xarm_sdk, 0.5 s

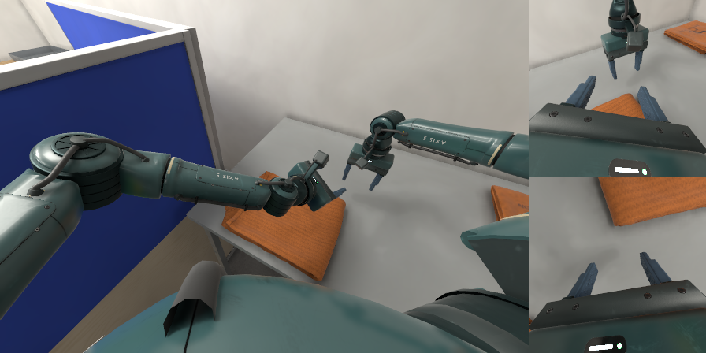R 447 -433 94, 0 0 -100, 72 70 1, 76. L 410 -287 186, 38 -85 -36, -91 -27 -32, 75. Base. Head -15 46. Camera 107 -21 566, 67 -18 -72, -26 -97 0
right.set_servo_cartesian([447.1, -432.6, 94.3, 179.7, -0.1, 134.2])
right.set_gripper_position(587)
left.set_servo_cartesian([409.5, -286.9, 185.8, -139.0, -61.1, -110.7])
left.set_gripper_position(581)
base.move(0.0, 0.0, 0.0)
head.move(-15.1, 45.9)

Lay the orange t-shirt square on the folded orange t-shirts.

right.set_servo_cartesian([447.1, -432.5, 94.1, 179.7, -0.1, 134.2])
left.set_servo_cartesian([442.2, -253.1, 156.6, -162.0, -49.3, -76.4])
base.move(-0.1, 0.0, 0.0)
